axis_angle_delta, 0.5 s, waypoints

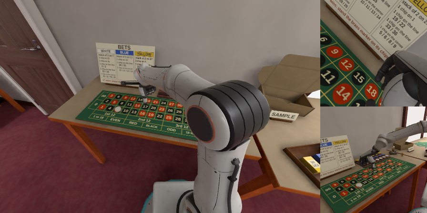R 650 249 50, 0 1 -100, 100 4 0, 29, tips 23 32 155, 23 102 156, 9 62 105, -14 57 93, -30 55 84. Base. Camera 24 156 565, 73 -1 -69, -2 -100 0

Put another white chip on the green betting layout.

position: 5.9 -17.7 -0.1; rotation: -0.76 -0.40 -0.51 0.4; gripper: 2.9; thumb: 0.0 0.0 0.0; index: 0.0 0.0 0.0; middle: 0.0 0.0 -0.1; ring: 0.0 0.0 0.0; little: 0.0 0.0 0.1
base: 0.0 0.0 0.0
